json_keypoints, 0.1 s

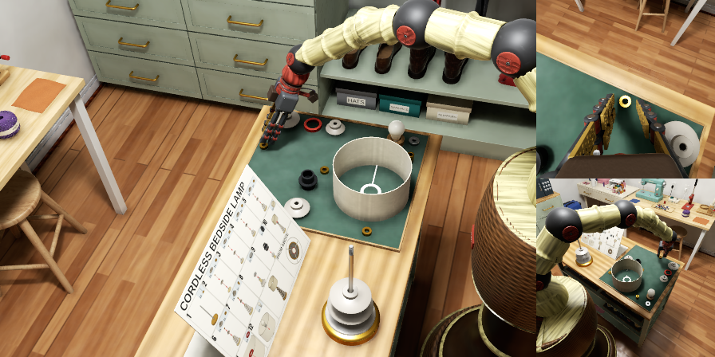R 798 -301 66, 40 15 -91, 34 -94 -1, 38. Base. Camera 385 994 1383, 21 -63 -75, -97 -21 -9
{"arm": {"points": [749.9, -318.8, 174.6, 788.0, -273.8, 66.1, 807.5, -328.5, 65.8]}, "base": [0.0, 0.0, 0.000]}

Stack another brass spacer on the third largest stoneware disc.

{"arm": {"points": [752.4, -318.2, 170.7, 790.3, -273.0, 62.2, 809.9, -327.6, 61.8]}, "base": [0.0, 0.1, 0.000]}
